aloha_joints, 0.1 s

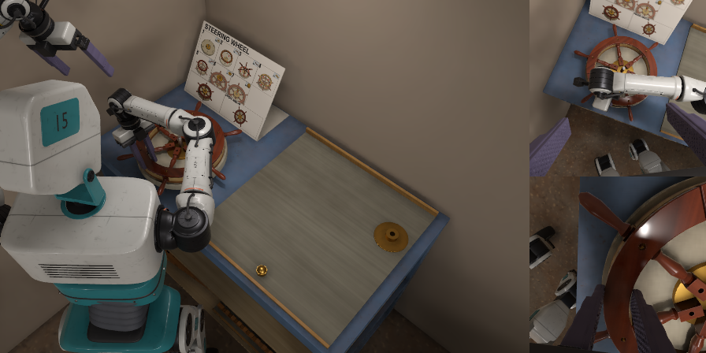R joints 90 2 -94 65 -85 99 17, 474 -10 79, -14 -16 -98, 74 -68 0, 36. L joints 142 19 -85 67 -55 105 -131, 417 51 529, 27 -25 -93, -23 -95 19, 128. Torso joints 364. Base. Camera -511 -426 1311, 60 1 -80, 2 -100 0
[2.477, 0.334, -1.481, 1.173, -0.954, 1.833, -2.279, 1.00, 1.574, 0.027, -1.634, 1.141, -1.482, 1.720, 0.291, 0.28, 0.364, 0.000, 0.000, 0.000]

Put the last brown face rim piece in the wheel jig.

[2.477, 0.335, -1.481, 1.173, -0.954, 1.833, -2.279, 1.00, 1.572, 0.023, -1.635, 1.136, -1.481, 1.719, 0.297, 0.39, 0.364, 0.000, 0.000, 0.000]
